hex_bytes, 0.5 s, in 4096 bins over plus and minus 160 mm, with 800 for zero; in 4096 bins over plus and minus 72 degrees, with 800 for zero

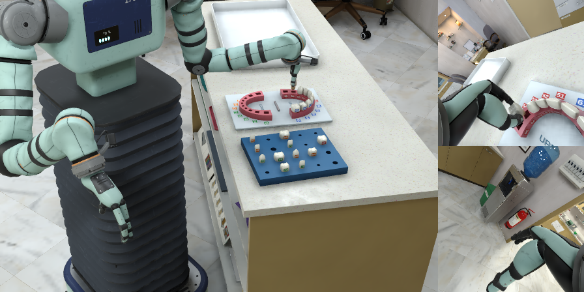R -214 793 879, 0 100 0, 63 1 -77, 81, tips 13 -10 103, 18 89 104, 3 90 105. L 246 926 1724, -1 100 0, -21 0 -98, 10, tips 13 -24 104, 13 -56 105, 6 -38 54. Base. Camera 999, 0 57 82, 100 0 0

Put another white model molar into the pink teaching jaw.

800800800800800800000800800800800800800800800800801807924800800800DEB7F385E80F7F47A4811800800800800800800
